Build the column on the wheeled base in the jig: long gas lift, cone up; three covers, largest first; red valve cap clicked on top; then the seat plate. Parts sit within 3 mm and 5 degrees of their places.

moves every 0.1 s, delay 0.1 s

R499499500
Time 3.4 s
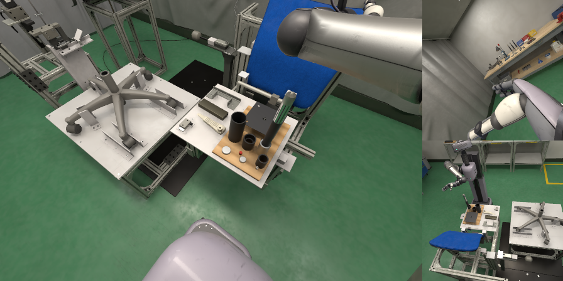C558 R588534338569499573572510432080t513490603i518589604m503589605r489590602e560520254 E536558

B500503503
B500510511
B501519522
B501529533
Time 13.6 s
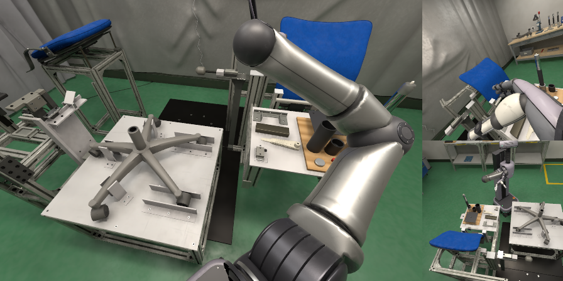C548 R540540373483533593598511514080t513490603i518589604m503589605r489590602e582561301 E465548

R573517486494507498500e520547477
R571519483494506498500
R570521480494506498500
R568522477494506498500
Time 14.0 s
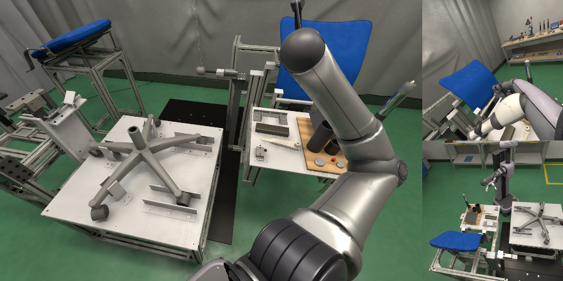C548 R562545369489539591599510508080t513490603i518589604m503589605r489590602e589578294 E465548

R566524475494506498500
R564525473494506498500
R563526471494506498500
R561526468495505498500
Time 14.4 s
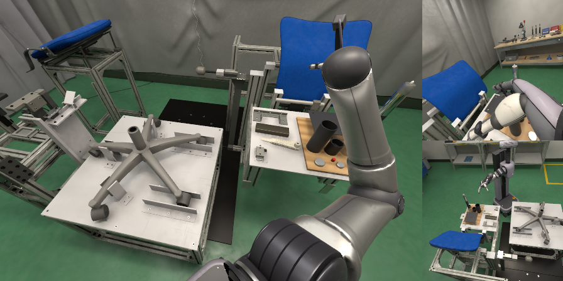C548 R587554361496546589600508500080t513490603i518589604m503589605r489590602e592592284 E465548

R560526467495505498500
R559526466495505498500
R559527467495505498500
R560527467495505498500
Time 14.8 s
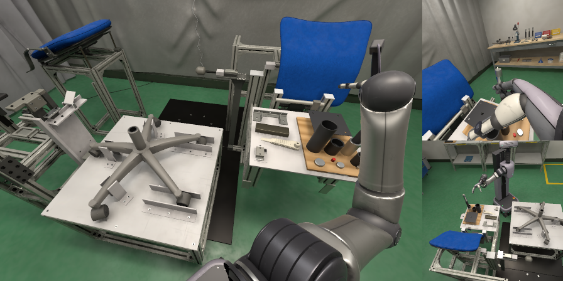C548 R608563351502551586600506494080t513490603i518589604m503589605r489590602e592603274 E465548

R560527469494506498500
R558525478494506498500
R554523488493507498500
R543518499494506498500
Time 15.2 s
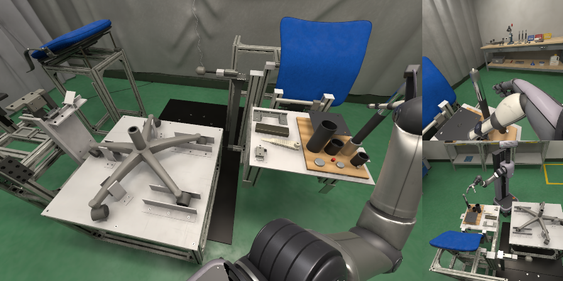C548 R628573341508556582599503488080t513490603i518589604m503589605r489590602e591610265 E465548

R531512506495505498500
R517505507497503498500
R507502504
hold
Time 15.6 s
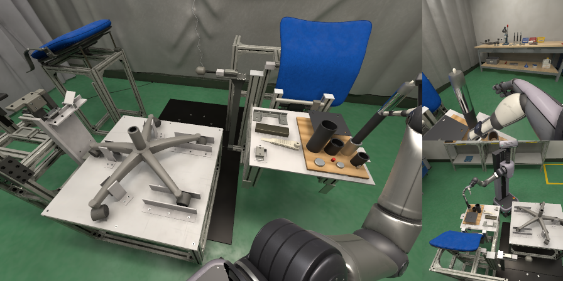C548 R641578341513561578598501482080t513490603i518589604m503589605r489590602e592608264 E465548

hold
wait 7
R498498500
hold
hold
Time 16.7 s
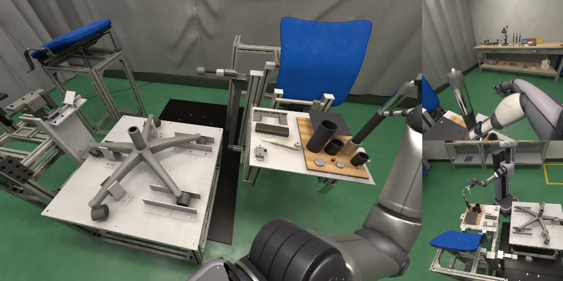C548 R641578341514561578598500482080t513490603i518589604m503589605r489590602e592608264 E465548

hold
R499498506t500504501i500496501m500496500r500496500
R501497512500501500500t500511501i500488501m500488500r500488500
R503495521t500511501i500487501m500488500r500488500
R504493527t500511500i500490500m500489500r500489500
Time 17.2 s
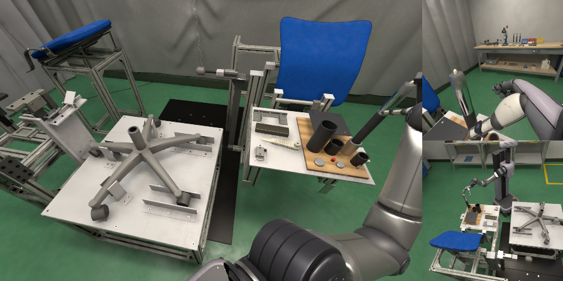C548 R641578343514561578598500482076t513494604i518583606m503584605r490584602e593607265 E465548

R505493530t500511500i500496500m500498500r500495500
R505493530t500502500m500497500
R504495525t500508500i500495500m500496500r500499500
R502497519t500499500i500499500m500497500
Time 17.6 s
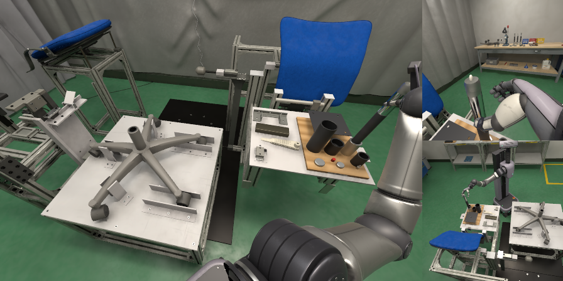C548 R643576350515562577598500481055t513507605i518574606m503576605r490575602e594602270 E465548

R501498511m500499500
hold
hold
hold
